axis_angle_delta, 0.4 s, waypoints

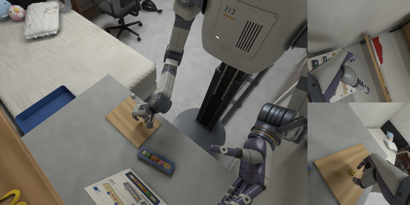R 422 -204 828, 0 0 -100, 42 -91 0, 17, tips 15 24 125, 15 69 126, 7 43 74, -10 40 66, -22 39 59. L 525 191 1257, 79 -59 14, -61 -75 26, 96, tips 15 12 123, 21 -106 124, 4 -106 125, -13 -107 122, -28 -104 102. Base. Camera 652 135 1642, -37 -38 -85, -68 73 -3

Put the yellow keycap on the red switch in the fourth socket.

right position: 0.0 0.0 -0.2; rotation: -0.01 0.00 -1.00 15.5; thumb: 0.0 0.0 0.0; index: 0.0 0.0 0.0; middle: 0.0 0.0 0.0; ring: 0.0 0.0 0.0; little: 0.1 0.0 -0.1
left position: 0.0 0.0 -0.1
base: 0.0 0.0 0.0
